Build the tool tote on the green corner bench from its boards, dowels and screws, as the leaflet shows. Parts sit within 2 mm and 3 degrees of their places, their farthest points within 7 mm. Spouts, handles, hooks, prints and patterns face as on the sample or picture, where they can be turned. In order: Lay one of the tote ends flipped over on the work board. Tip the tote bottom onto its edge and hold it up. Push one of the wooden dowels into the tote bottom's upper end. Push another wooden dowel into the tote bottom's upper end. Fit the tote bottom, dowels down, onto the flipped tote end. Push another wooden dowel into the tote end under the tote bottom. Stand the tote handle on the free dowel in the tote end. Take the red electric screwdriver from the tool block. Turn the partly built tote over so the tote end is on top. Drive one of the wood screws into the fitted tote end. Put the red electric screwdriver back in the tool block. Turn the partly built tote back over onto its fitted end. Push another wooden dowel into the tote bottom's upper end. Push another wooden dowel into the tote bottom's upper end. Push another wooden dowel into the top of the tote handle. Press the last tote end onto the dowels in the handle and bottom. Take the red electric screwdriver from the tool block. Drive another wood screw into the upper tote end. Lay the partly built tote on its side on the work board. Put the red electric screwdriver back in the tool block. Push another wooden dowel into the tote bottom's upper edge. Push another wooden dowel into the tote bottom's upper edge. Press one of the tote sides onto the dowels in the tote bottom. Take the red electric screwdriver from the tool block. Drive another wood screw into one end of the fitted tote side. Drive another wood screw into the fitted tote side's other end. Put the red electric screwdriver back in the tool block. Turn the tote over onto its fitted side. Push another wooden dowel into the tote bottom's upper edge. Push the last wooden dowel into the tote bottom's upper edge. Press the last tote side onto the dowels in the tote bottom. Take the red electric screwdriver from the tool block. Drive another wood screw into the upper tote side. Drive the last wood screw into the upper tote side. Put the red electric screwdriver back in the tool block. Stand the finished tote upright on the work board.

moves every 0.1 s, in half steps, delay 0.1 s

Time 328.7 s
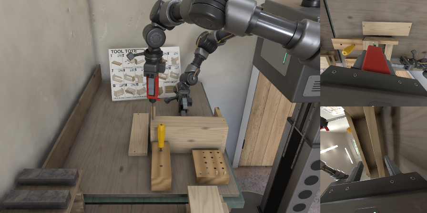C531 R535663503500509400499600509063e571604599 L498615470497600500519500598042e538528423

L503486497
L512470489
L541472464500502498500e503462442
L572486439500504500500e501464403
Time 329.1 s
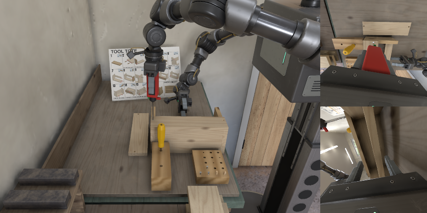C531 R535663503500509400499600509063e571604599 L498613469497600501520500598042e538526421

L592496424e502474389
L595500419502504500500e504486390
L593506422500506498500e508490400
L592514424e511496411
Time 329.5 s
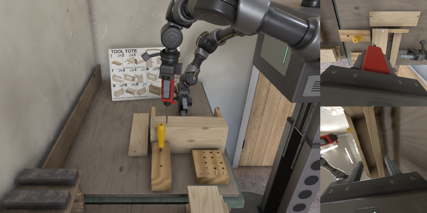C531 R535663503500509400499600509063e571604599 L514612455496600501522500598042e538521401

L592524426500504498500e511504420
L592532426500504498500e510512424
L590538424500506498500e509518432
L584544428
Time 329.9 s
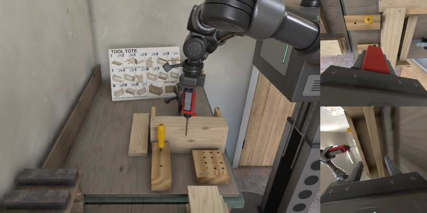C531 R535663503500509400499600509063e571603599 L530615442497600501525500597042e540521384

L574550436500504498500
L562554449500504498500
L540554468
L519548485
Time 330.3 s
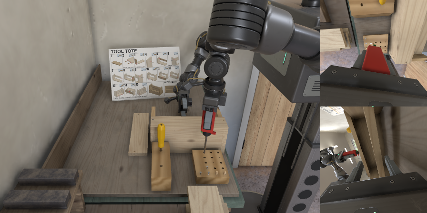C531 R535663503500509400499600509063e571604599 L548626427498600501528499596042e541529373

L505530497
hold
hold
hold
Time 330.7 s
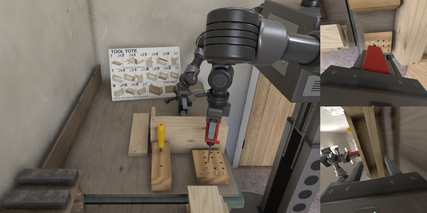C531 R535663503500509400499600509063e571604599 L550634425498600501529499596042e539535373

hold
L499508496500500502500
L499516494498502502500
L501518496
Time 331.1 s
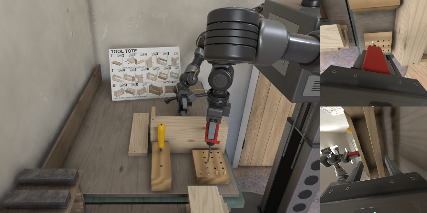C531 R535663503500509400499600509063e571604599 L550634425498600501529500596042e539536372

L500514500
L500512500
L502510500
L502506500
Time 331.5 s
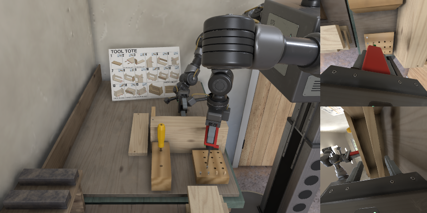C531 R535663503500509400499600509063e571604599 L550637424497600500530500596042e538539373

hold
hold
L500502500
hold
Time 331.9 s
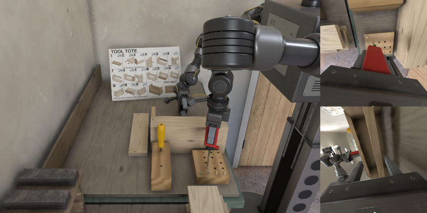C531 R535663503500509400499600509063e571604599 L550638424497600500529500596042e538539373

hold
hold
hold
hold
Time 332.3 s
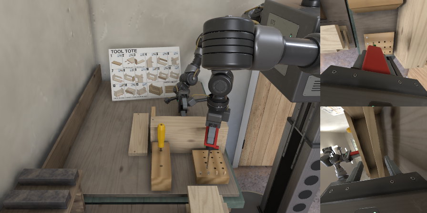C531 R535663503500509400499600509063e571604599 L550638424497600500529501596042e538539373

hold
L500494500
L500484500
L500468500e508466498
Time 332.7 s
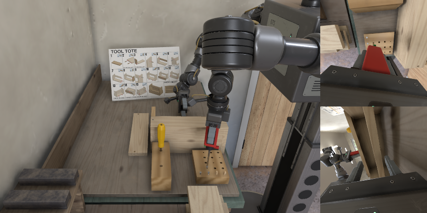C531 R535663503500509400499600509063e571604599 L550638424497600500530500596042e538539373

L502456500e512456497
L502442502e516446496
L504432507e518438500
L515428531e512432528
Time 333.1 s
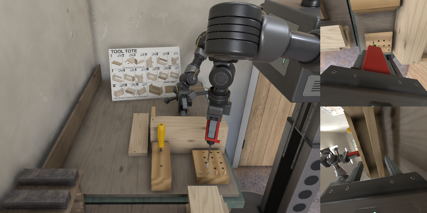C531 R535663503500509400499600509063e571604599 L550630425497600501529500596042e540531372

L528428559e507428560
L538430580500500500500e506428583
L543430589e512428590
L544430588e520430590
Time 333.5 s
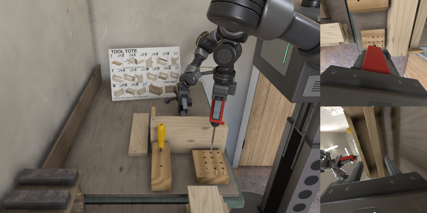C531 R535663503500509400499600509063e571604599 L554618432497600501529500596042e542517383

L544430586e528432586
L544430586e531438581
L543436589e532446579
L543458593e528464588
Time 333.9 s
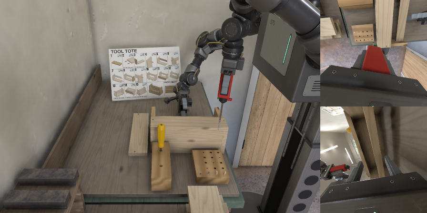C531 R535663503500509400499600509063e571604599 L564602452497600500529501596042e547503400

L541484589e519486592
L528514561e504508573
L513530530e494520546
L503526505
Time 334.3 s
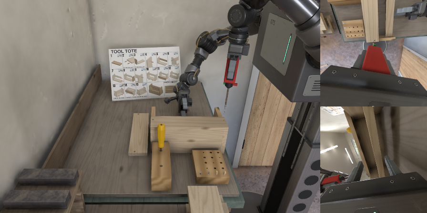C531 R535663504500509400499600509063e571604599 L572598469497600500529501596042e551499418

hold
hold
L502498500
hold
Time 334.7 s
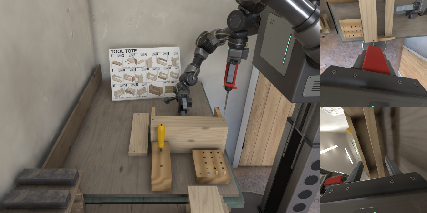C531 R535663503500509400499600509063e571604599 L572601470497600501529500596042e550502420

hold
L498510500
L498520500
L500522500
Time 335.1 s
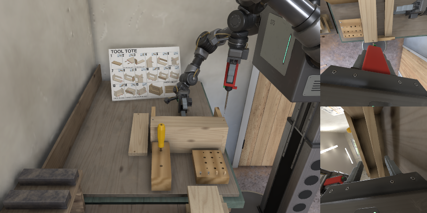C531 R535663503500509400499600509063e571604599 L572602470497600501529500596042e550502421

L500516500
L500514500
L500514500
hold
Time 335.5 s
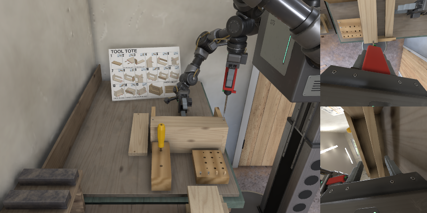C531 R535663503500509400499600509063e571604599 L572606470497600501529500596042e548506422

hold
L502498500
hold
hold
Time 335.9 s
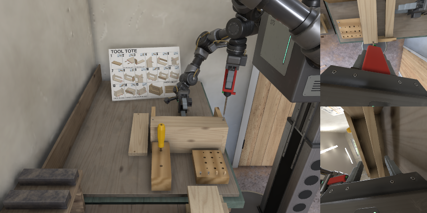C531 R535663503500509400499600509063e571604599 L572607470497600501529500596042e548507423

L500510500
L500520500
L500522500
L500518500
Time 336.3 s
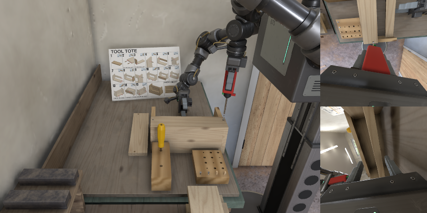C531 R535663503500509400499600509063e571604599 L572609470497600501529500596042e547508424

L500520498
L500522498
hold
hold
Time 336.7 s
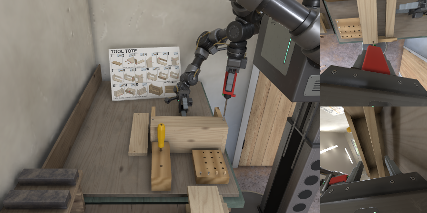C531 R535663503500509400499600509063e571604599 L572610470496600501529500596042e547509425

L498522498
L498524498
hold
hold
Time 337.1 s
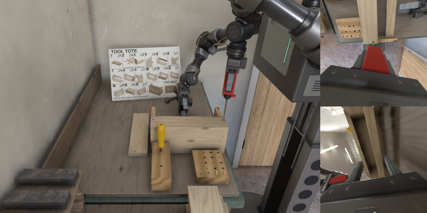C531 R535663503500509400499600509063e571604599 L572610470497600500529501596042e546509425

hold
L498522500
L498522500
L498522500
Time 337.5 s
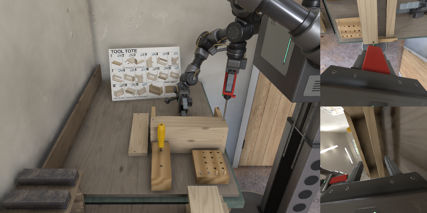C531 R535663503500509400499600509063e571604599 L572611470497600500529501596042e546509425

hold
L498522498
hold
hold
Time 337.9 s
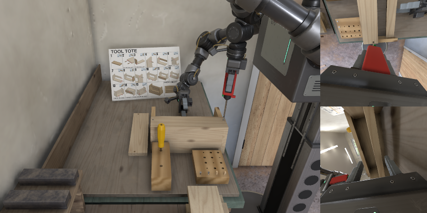C531 R535663503500509400499600509063e571604599 L572611470497600500529501596042e546510425

L498522500
hold
hold
hold
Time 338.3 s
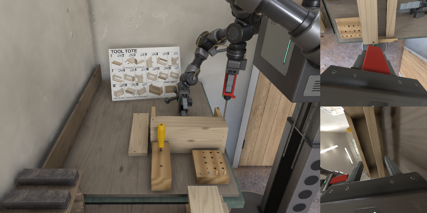C531 R535663503500509400499600509063e571604599 L572612470497600500529501596042e546510425

L498520498
L498520498
hold
L498520500
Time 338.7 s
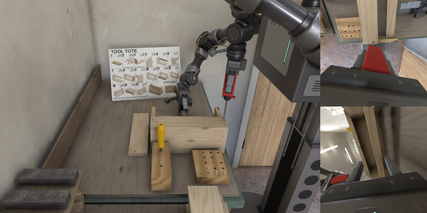C531 R535663503500509400499600509063e571604599 L572612470497600500528501596042e546510425

hold
L498520500
L498520498502502500500
hold
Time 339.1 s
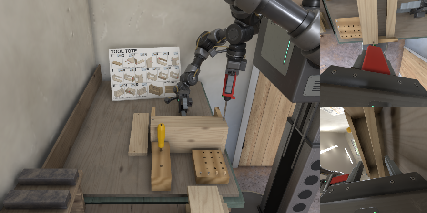C531 R535663503500509400499600509063e571604599 L572612470497600500528501596042e546511426

hold
L498520500
hold
hold
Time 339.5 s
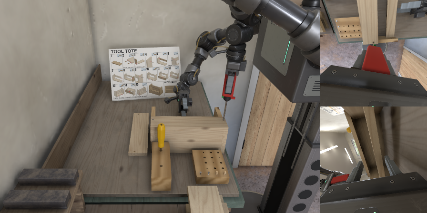C531 R535663503500509400499600509063e571604599 L572613470497600500528500596042e546511425

hold
L498518500
L498518500
L498518500
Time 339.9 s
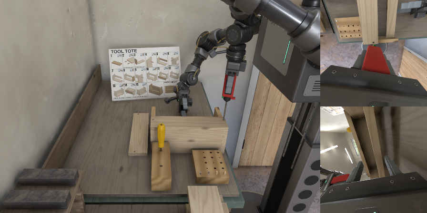C531 R535663503500509400499600509063e571604599 L572613470497600500528501596042e546511426

hold
hold
hold
L498518500
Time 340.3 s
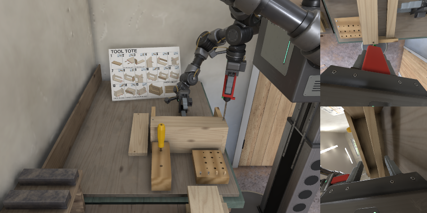C531 R535663503500509400499600509063e571604599 L572613470497600500528501596042e545512426

L498520500
L498522500
hold
hold
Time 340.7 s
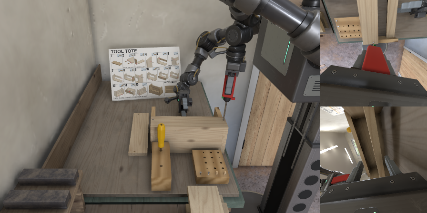C531 R535663503500509400499600509063e571604599 L572614470497600500528501596042e545512426

hold
L498522500
hold
hold
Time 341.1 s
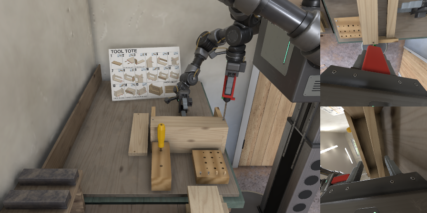C531 R535663503500509400499600509063e571604599 L572614470497600500528501596042e545512426

hold
L498522500
hold
hold
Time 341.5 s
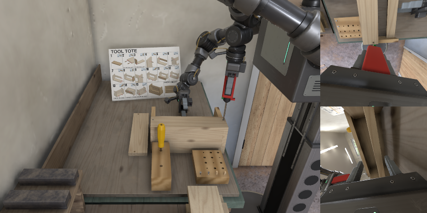C531 R535663503500509400499600509063e571604599 L572614470497600500528501596042e545512426

hold
L496522501
hold
hold
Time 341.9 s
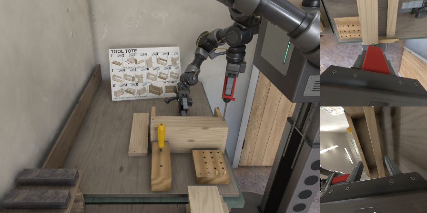C531 R535663503500509400499600509063e571604599 L572614470497600500528501596042e545513426

L498522498
hold
hold
L498522500
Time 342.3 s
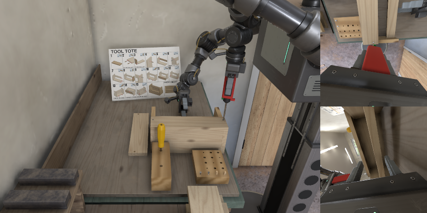C531 R535663503500509400499600509063e571604599 L572615470497600500528500596042e545513426

hold
hold
L496522501
hold
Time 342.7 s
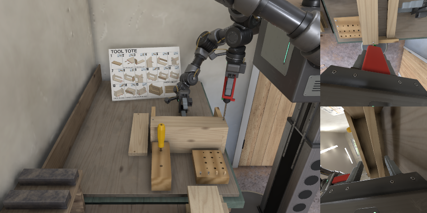C531 R535663503500509400499600509063e571604599 L572615470497600500527501596042e545513427

hold
L498522500
hold
L498522500
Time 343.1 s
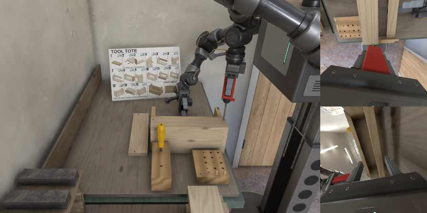C531 R535663503500509400499600509063e571604599 L572615470497600500527501596042e545513427

hold
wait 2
L496522499
hold
hold
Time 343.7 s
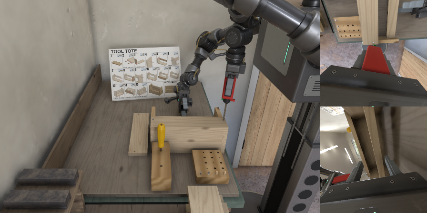C531 R535663503500509400499600509063e571604599 L572615470497600500527501596042e545513427

hold
hold
L498514500
L498506500
L498504500
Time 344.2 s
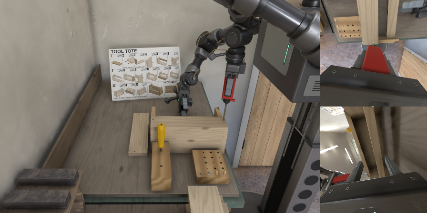C531 R535663503500509400499600509063e571604599 L572615470497600500528501596042e545513426

L498504500
hold
hold
hold
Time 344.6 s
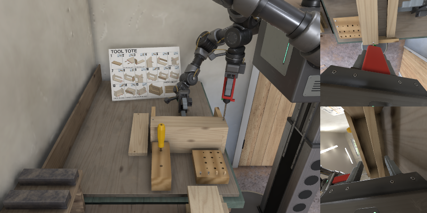C531 R535663503500509400499600509063e571604599 L572615470498600500529500596042e545513426

L494486499
L486470491500500500500e508472474
L458472466500494502500e499478441
L432486442500490502500e488492410
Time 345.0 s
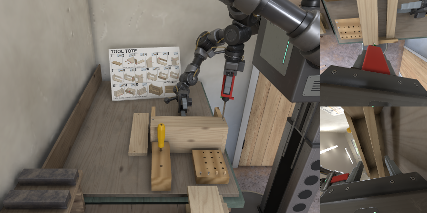C531 R535663503500509400499600509063e571604599 L570612469498600500529500596042e545511424

L414496427502488500500e485506395
L407500425500488500500e489508396
L407502425500488500500e494512401
L410502428500488500500e500514408
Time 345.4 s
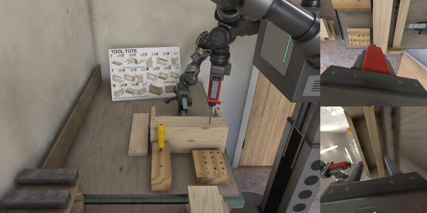C531 R535663503500509400499600509063e571603599 L552611455497600501521500598042e543511404

L412504428500486500500e504514417
L410508426498486502500
L410514426498488502500
L410518426500488500500
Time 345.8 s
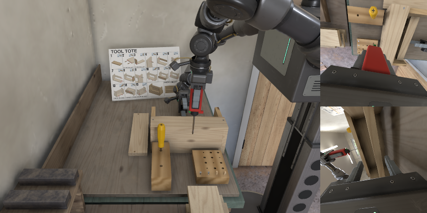C531 R535663503500509400499600509063e571604599 L534613440497600500512500599042e543515387

L410520428500488500500
L410520428500488502500
L415524433498488502500
L425530441500490502500e495526485
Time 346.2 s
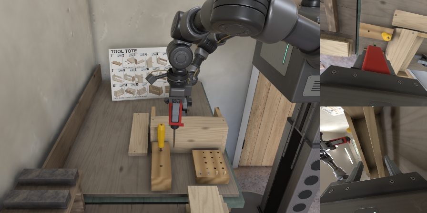C531 R535663503500509400499600509063e571604599 L515618425498600500503500600042e543521376

L448536460500492502500
L473538481
L493524497
hold
